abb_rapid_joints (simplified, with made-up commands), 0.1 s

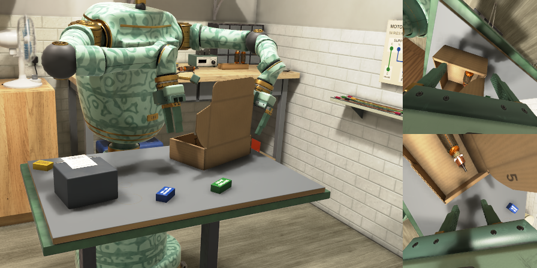R joints 90 54 -85 130 103 -110 44, 445 -217 126, 28 -5 -96, 88 -40 27, 51. L joints 100 25 -103 81 138 -76 -24, 524 44 102, -17 -41 -90, 98 -9 -15, 103. Torso joints 277. Base. Camera 1216 -1135 453, -57 78 -27, 80 60 4
T_ROB_R: MoveAbsJ [89.7,54.2,-84.7,129.9,102.7,-110.0,44.4], v10, fine, tool0;
T_ROB_R: g_MoveTo 50.9;
T_ROB_L: MoveAbsJ [100.3,24.5,-102.9,80.9,137.9,-76.1,-24.1], v10, fine, tool0;
T_ROB_L: g_MoveTo 103.2;
Set_torso [277.3];
Set_base [0.0,0.0,0.0];

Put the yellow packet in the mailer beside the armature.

T_ROB_R: MoveAbsJ [88.8,65.0,-83.5,133.9,104.2,-107.4,43.7], v500, fine, tool0;
Set_base [0.0,-0.1,0.0];
